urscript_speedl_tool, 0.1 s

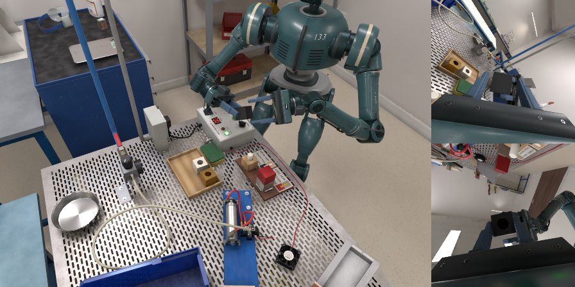R 85 668 775, 69 8 -72, 61 46 64, 43. L 130 643 752, -99 9 -12, -15 -73 67, 60. Base. Camera 892, 0 73 68, 100 -1 0

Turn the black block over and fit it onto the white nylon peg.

speedl(in_tool([0.000, 0.000, 0.000, 0.00, 0.00, 0.00]), a=5) # right
rq_move(178) # right
speedl(in_tool([-0.043, 0.000, 0.053, 0.00, 0.00, 0.00]), a=5) # left
rq_move(116) # left
set_base([0.000, 0.000, 0.00])
